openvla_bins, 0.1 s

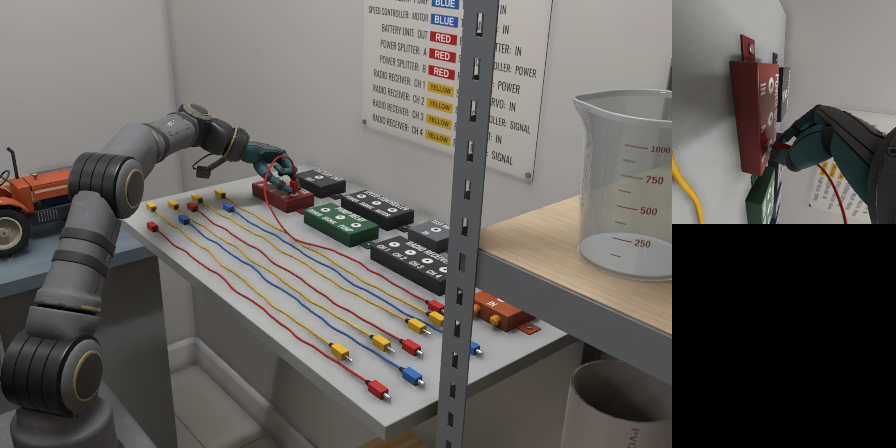R -84 -69 1376, 61 78 -10, 64 -42 65, 0, tips 13 31 103, 13 51 106, 6 38 53. Base. Camera 511, 0 -92 -39

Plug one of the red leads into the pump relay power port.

129 124 128 128 128 128 4 128 128 128 128 129 128 128 128 128 128 128 128
